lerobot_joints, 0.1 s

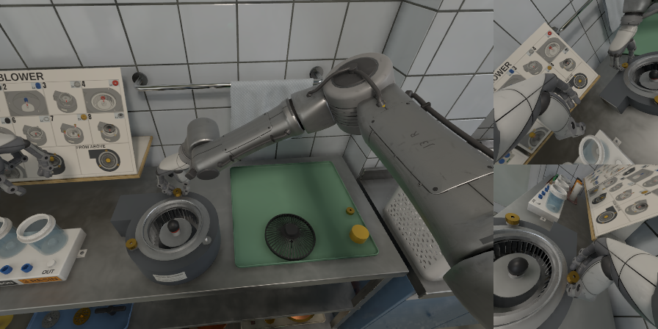R joints 93 22 -105 91 75 -24 29, 614 162 116, -1 -1 -100, 31 95 -1, 31, tips 15 27 134, 26 74 135, 7 74 135, -11 44 71. L joints 37 107 -45 129 82 -38 26, 530 437 278, 0 0 -100, -94 34 0, 40, tips 14 -22 134, 25 -79 135, 7 -79 135, -11 -43 71. Torso joints 746. Base. Camera 138 -4 660, 72 -7 -69, -9 -100 0
{"right_j1.pos": 93.0, "right_j2.pos": 21.8, "right_j3.pos": -105.1, "right_j4.pos": 91.1, "right_j5.pos": 74.6, "right_j6.pos": -23.5, "right_j7.pos": 28.7, "right_grip.pos": 30, "right_thumb_x.pos": 14.7, "right_thumb_y.pos": 26.9, "right_thumb_z.pos": 134.3, "right_index_x.pos": 25.9, "right_index_y.pos": 73.8, "right_index_z.pos": 135.4, "right_middle_x.pos": 6.8, "right_middle_y.pos": 73.8, "right_middle_z.pos": 135.3, "right_ring_x.pos": -10.6, "right_ring_y.pos": 43.6, "right_ring_z.pos": 70.8, "left_j1.pos": 37.2, "left_j2.pos": 107.2, "left_j3.pos": -45.1, "left_j4.pos": 129.2, "left_j5.pos": 82.3, "left_j6.pos": -38.3, "left_j7.pos": 26.5, "left_grip.pos": 39, "left_thumb_x.pos": 14.0, "left_thumb_y.pos": -22.4, "left_thumb_z.pos": 133.7, "left_index_x.pos": 25.2, "left_index_y.pos": -78.8, "left_index_z.pos": 135.0, "left_middle_x.pos": 6.9, "left_middle_y.pos": -78.8, "left_middle_z.pos": 135.1, "left_ring_x.pos": -11.0, "left_ring_y.pos": -43.1, "left_ring_z.pos": 71.4, "t1.pos": 746.5, "forward.pos": 0.0, "left.pos": 0.0, "turn_left.pos": 0.0}

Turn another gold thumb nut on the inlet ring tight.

{"right_j1.pos": 91.2, "right_j2.pos": 20.9, "right_j3.pos": -98.5, "right_j4.pos": 85.5, "right_j5.pos": 99.7, "right_j6.pos": -28.0, "right_j7.pos": -7.5, "right_grip.pos": 29, "right_thumb_x.pos": 14.3, "right_thumb_y.pos": 27.5, "right_thumb_z.pos": 134.2, "right_index_x.pos": 25.9, "right_index_y.pos": 73.8, "right_index_z.pos": 135.4, "right_middle_x.pos": 6.8, "right_middle_y.pos": 73.7, "right_middle_z.pos": 135.3, "right_ring_x.pos": -10.6, "right_ring_y.pos": 43.7, "right_ring_z.pos": 70.8, "left_j1.pos": 37.1, "left_j2.pos": 107.0, "left_j3.pos": -45.2, "left_j4.pos": 129.2, "left_j5.pos": 81.9, "left_j6.pos": -38.4, "left_j7.pos": 26.7, "left_grip.pos": 39, "left_thumb_x.pos": 14.3, "left_thumb_y.pos": -22.4, "left_thumb_z.pos": 133.6, "left_index_x.pos": 25.1, "left_index_y.pos": -78.7, "left_index_z.pos": 135.0, "left_middle_x.pos": 6.9, "left_middle_y.pos": -78.7, "left_middle_z.pos": 135.1, "left_ring_x.pos": -11.0, "left_ring_y.pos": -43.9, "left_ring_z.pos": 70.6, "t1.pos": 747.7, "forward.pos": 0.0, "left.pos": -0.1, "turn_left.pos": 0.0}
